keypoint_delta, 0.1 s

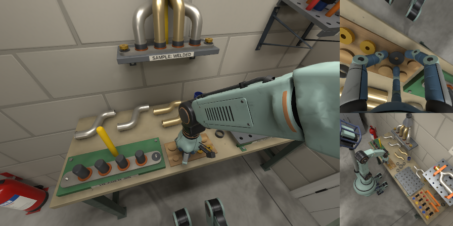R 70 495 254, -1 100 1, -97 -1 -26, 44, tips 0 -30 147, 26 15 147, -26 15 146. Base. Head -14 45. Camera 1281, 0 70 71, 100 0 0

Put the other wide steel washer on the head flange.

R500500500493500498507500502t500505500i495497500m504498500
